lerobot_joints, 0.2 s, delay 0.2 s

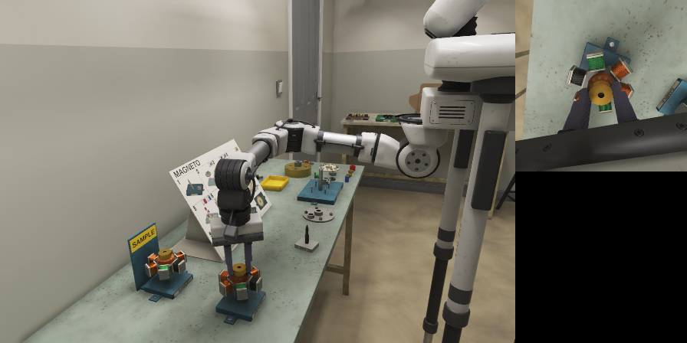R joints 0 97 -91 94 -83 89 -29, 603 399 104, -1 0 -100, 84 55 0, 30. Torso joints 606. Base. Camera 295 989 551, 37 -87 -31, -92 -38 -4
{"j1.pos": -0.3, "j2.pos": 97.1, "j3.pos": -90.7, "j4.pos": 94.2, "j5.pos": -82.6, "j6.pos": 88.6, "j7.pos": -28.8, "grip.pos": 28, "t1.pos": 606.3, "forward.pos": 0.0, "left.pos": 0.0, "turn_left.pos": 0.0}

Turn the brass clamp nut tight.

{"j1.pos": -0.4, "j2.pos": 98.3, "j3.pos": -92.4, "j4.pos": 94.3, "j5.pos": -81.7, "j6.pos": 87.2, "j7.pos": 25.0, "grip.pos": 0, "t1.pos": 609.2, "forward.pos": 0.0, "left.pos": 0.0, "turn_left.pos": 0.0}
